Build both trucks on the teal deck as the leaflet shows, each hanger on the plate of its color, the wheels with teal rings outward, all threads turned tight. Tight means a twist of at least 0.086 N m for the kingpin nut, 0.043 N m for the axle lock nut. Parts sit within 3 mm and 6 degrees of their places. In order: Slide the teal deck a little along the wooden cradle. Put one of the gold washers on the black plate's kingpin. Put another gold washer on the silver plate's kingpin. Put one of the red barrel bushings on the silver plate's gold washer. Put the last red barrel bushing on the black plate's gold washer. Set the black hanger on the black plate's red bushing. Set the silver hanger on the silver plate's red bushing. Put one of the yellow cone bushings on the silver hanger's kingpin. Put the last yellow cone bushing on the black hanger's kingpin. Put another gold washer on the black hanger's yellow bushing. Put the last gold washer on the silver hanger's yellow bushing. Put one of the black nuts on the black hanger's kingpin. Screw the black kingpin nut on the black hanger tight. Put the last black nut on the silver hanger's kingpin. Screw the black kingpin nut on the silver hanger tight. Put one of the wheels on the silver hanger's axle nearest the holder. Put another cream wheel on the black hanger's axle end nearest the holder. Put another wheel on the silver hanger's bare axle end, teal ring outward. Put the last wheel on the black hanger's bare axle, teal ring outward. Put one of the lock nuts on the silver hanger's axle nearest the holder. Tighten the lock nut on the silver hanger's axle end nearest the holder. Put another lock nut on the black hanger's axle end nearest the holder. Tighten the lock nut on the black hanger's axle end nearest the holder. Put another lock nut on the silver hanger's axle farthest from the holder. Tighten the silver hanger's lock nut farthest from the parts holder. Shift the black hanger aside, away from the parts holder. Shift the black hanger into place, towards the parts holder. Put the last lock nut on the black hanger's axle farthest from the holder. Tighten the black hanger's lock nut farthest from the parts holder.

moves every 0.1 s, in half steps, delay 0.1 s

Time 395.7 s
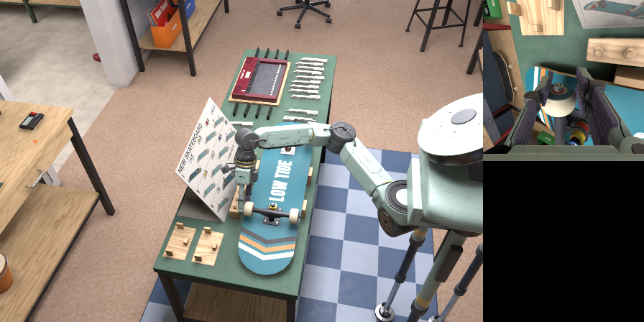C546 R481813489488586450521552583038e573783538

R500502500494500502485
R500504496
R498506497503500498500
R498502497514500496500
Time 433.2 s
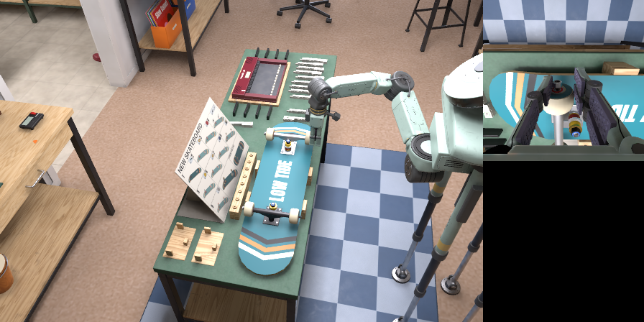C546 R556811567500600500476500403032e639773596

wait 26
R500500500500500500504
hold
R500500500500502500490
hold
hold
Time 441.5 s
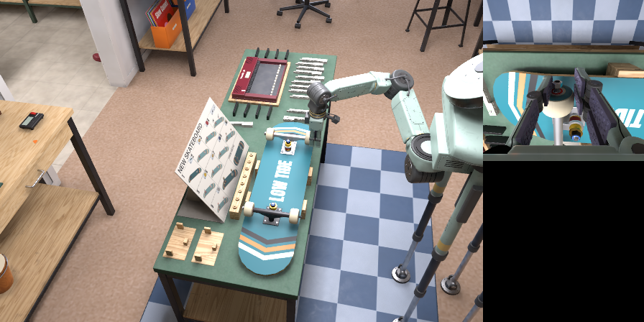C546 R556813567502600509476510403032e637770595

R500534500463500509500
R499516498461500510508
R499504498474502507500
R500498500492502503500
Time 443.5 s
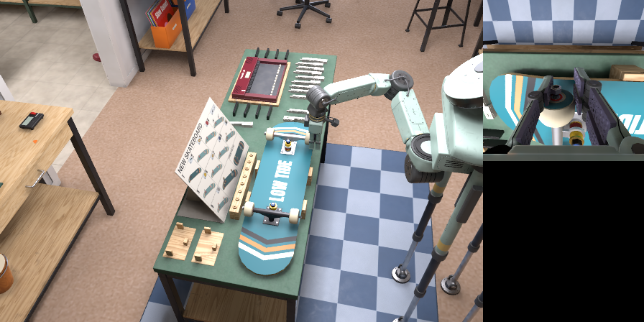C546 R556817567501600504476504403030e638773596

R499506498477502505500
R500498500494500502500
R501470502514500496500
R503446505531500492487
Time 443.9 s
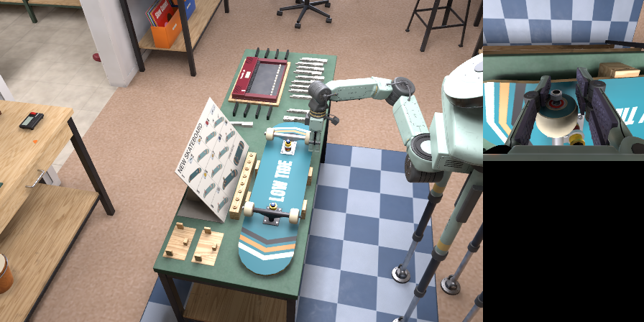C546 R556819567497599486476486404038e642782598

R501462502540500492500
R500502500535500492500
R499534503508500497500
R500546504479500504500
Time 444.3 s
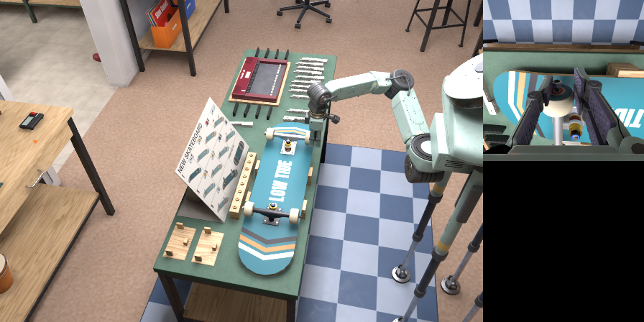C546 R556812567502600510476510403031e637769595

R500538500460502508500
R499518498461502510510
R499506498475502506508
R500502500494502502500
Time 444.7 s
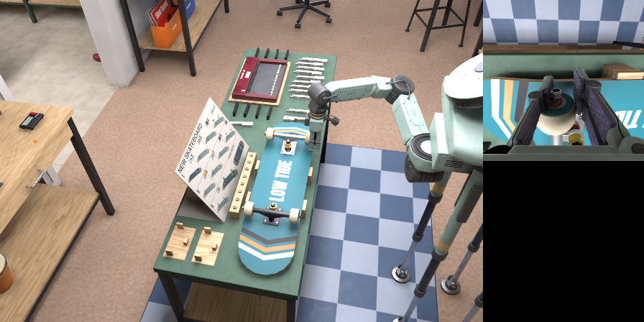C546 R556818567497599490477489403030e641780598

R501472502514502496500
R502446503529500493488
R501464502537500491500
R500502500535500492500
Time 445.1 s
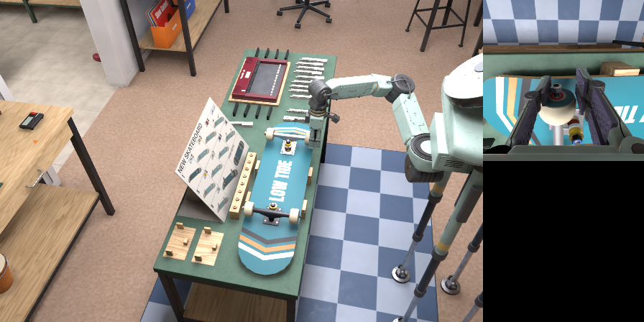C546 R556813567499600496476496403035e640775597

R499534503508500497500e497498499
R499544503479500504500
R498538501462502507500
R499518498463502509510
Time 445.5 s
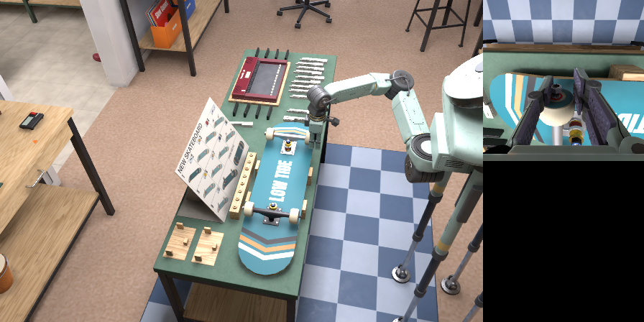C546 R556817567501600504477504403030e639773596

R499506498474502507508
R500498500490502504500
R501470502512500497500
R503446505531500492487
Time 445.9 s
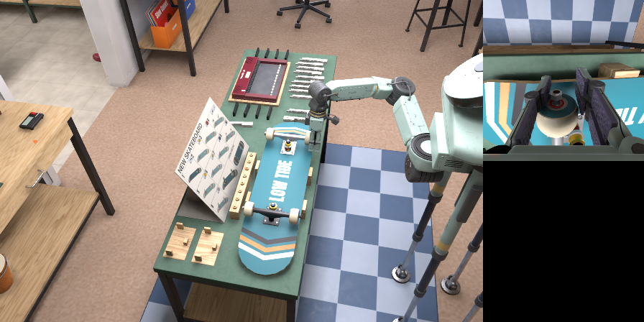C546 R556819567497599486476486404038e642781598

R501464502539500490500
R500504500535500492500
R499534503508500497500
R499544503477502505500
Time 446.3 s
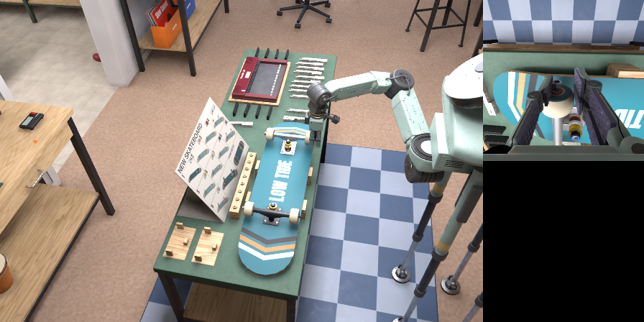C546 R556813567502599510477510403031e637769595

R498536501460502508500
R499518498463502509510
R499508498475502506508
R498502501492502503500
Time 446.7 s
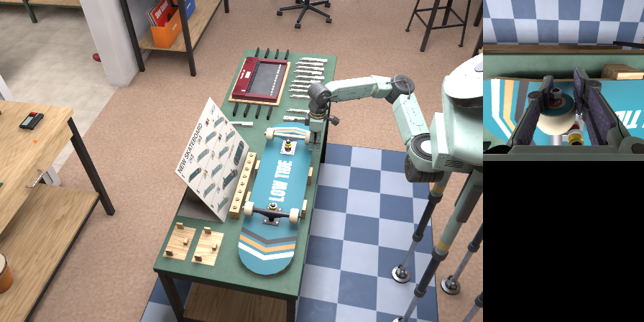C546 R556818567498599490477490403030e641780598

R500474504514502496500
R503448508531502492496
R502460503538502493500e474422478
R501494502535502492500e477442482
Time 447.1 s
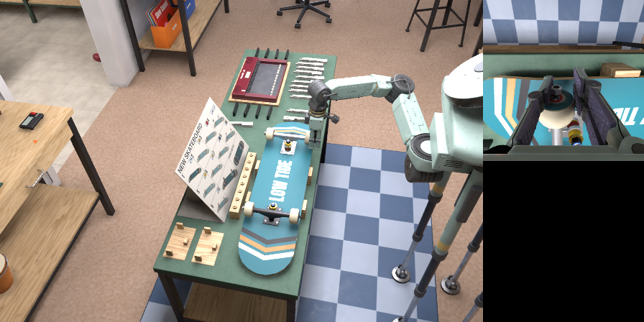C546 R556814567499600496477496403031e640775597

R501528502508502497500
R499542503479500504505
R500536500461500510500
R498518497463502509510
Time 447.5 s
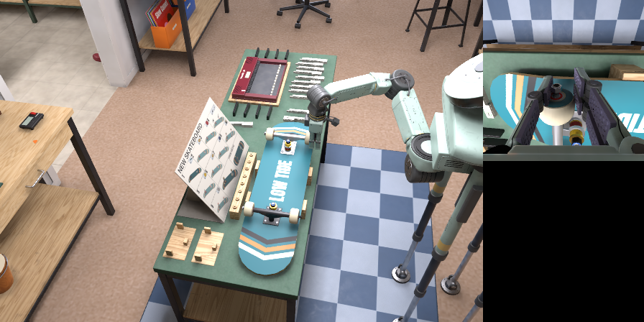C546 R556817568501600504476504403031e639773596

R499506498475502506508
R500498500491500501500
R501470502514500496500
R502446503531500492488
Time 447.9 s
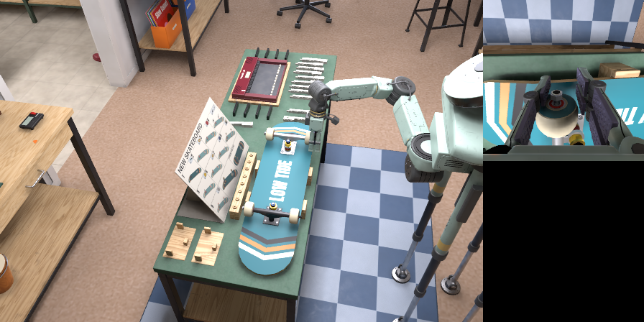C546 R556819567497599486476486404038e642781598

R501462502540500492500
R500502500535500492500
R501534502508500497500
R499546503477502505500
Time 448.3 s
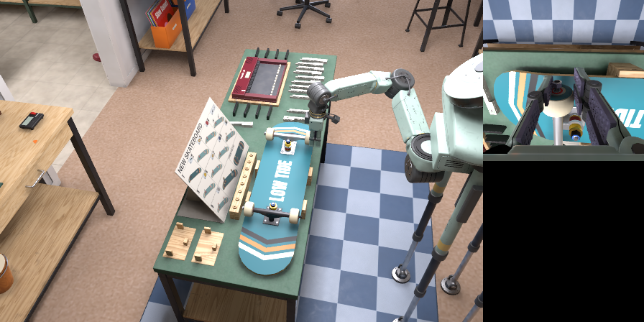C546 R556812567502599510477510403031e637768595

R500538500460502508500
R499518498461502510510
R499506498477500505508
R500502500
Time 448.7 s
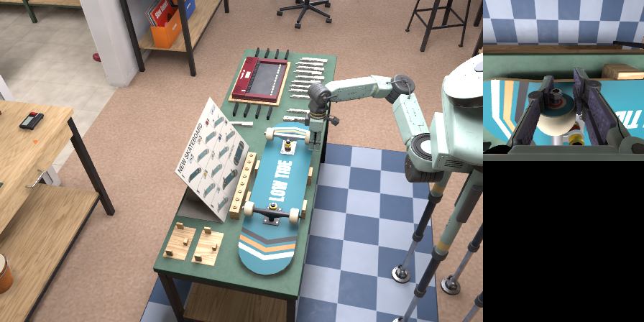C546 R556818567497599490476490403029e642779598

R501472502512502497500
R503444505527502495500e481426481
R501452502523500495500
R500482500511500498500
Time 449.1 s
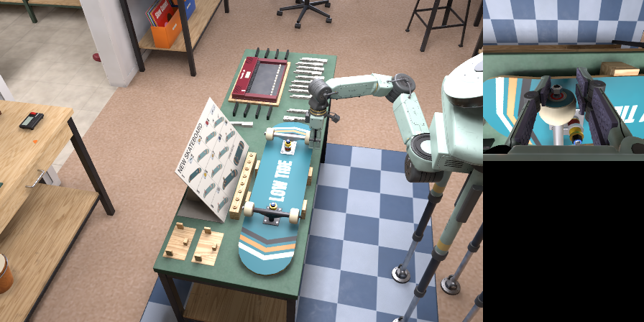C546 R556813568499600495476495403038e641774597

R499500503502500499500
hold
hold
R499512498517500497488
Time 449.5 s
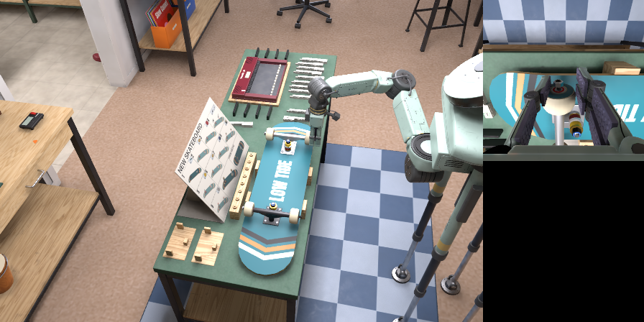C546 R556811568500600500476500403038e640771596

R499524498526502493500
R499536498508500497500
R499542503480500506500
R500532500461500510500
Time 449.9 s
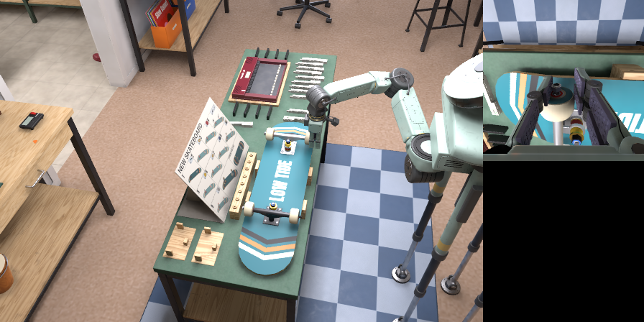C546 R556815567503599510476510403031e637769595

R498518497461502510506
R499504498475502506500
R500500500
R501470502514500496500
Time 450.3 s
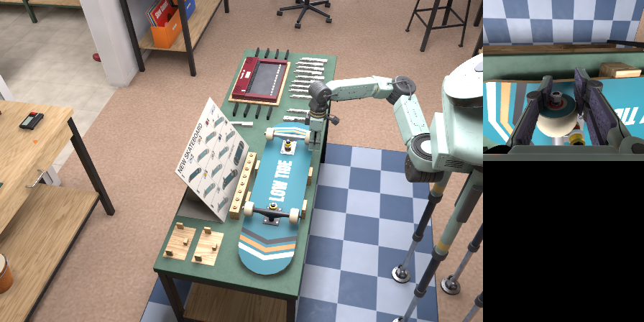C546 R556819567496599486476486404035e643781598

R502446503531500492488
R501462502540500492500
R500502500535500492500
R499534503510500496500
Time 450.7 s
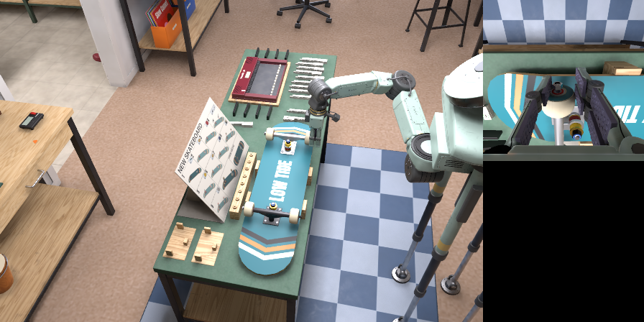C546 R556812567500600503475503403033e639770595

R499544503479500504500
R498534501460502508500
R498518497461502510510
R499504498477502508508
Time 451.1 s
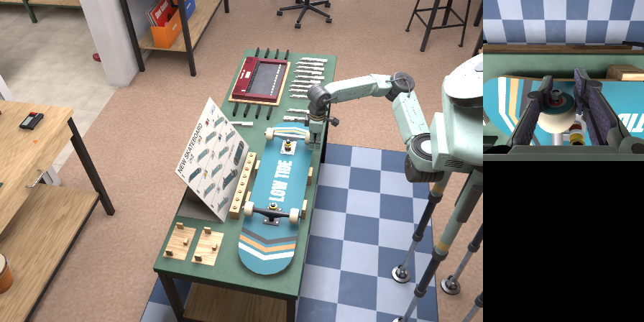C546 R556818567500600496476496403030e640776597

R500498500492502503500
R501470502514500496500
R502446503531500492487e478424481
R502464503539500490500e473422477
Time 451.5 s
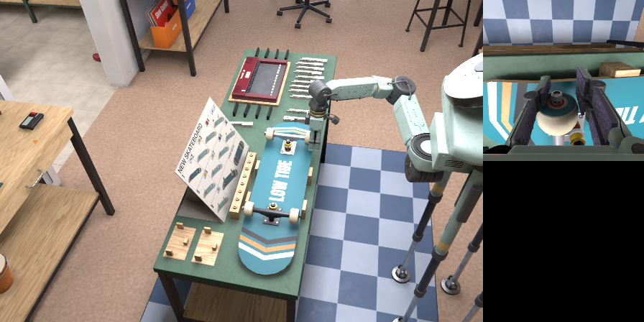C546 R556817567497599490476489404038e642778598

R500502500534500490500e475448483
R499534503508500497500
R499544503479502504500
R500536500461502510500
